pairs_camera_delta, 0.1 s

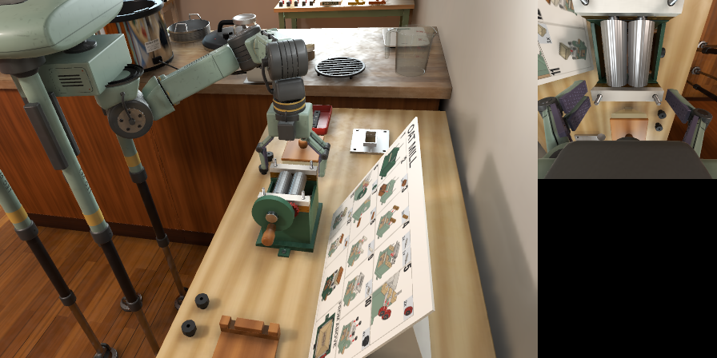R 54 -23 893, 9 80 60, -97 -7 24, 115. Base. Camera 645, -9 -80 -60

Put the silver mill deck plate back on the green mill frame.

position x=+0 y=-4 z=-3 rotation rx=+0.0 ry=+0.1 rz=-0.1
